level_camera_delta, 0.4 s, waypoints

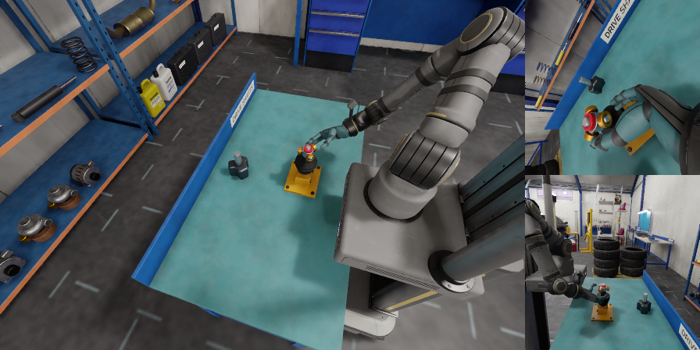R 153 594 548, -70 10 -71, -49 64 58, 64, tips 13 1 104, 18 78 106, 3 77 105. Base. Camera 747, -3 81 59, 100 4 0

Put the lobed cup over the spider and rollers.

R503486520505493502517t500490500i500509500m500510500 B500500500
